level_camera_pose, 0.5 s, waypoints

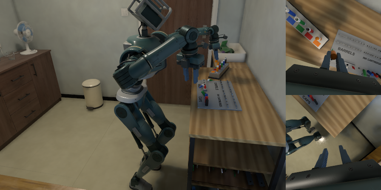R 200 374 870, 13 98 12, 70 -1 -71, 36. L 531 491 1527, 22 98 -2, -7 -1 -100, 18. Base. Camera 1486, -2 45 89, 100 5 0
R550594468513598512570499429036 L633623632522598498493499400018 B500500500

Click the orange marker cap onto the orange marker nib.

R550594467513598512570500428036 L643626650522597495478500403000
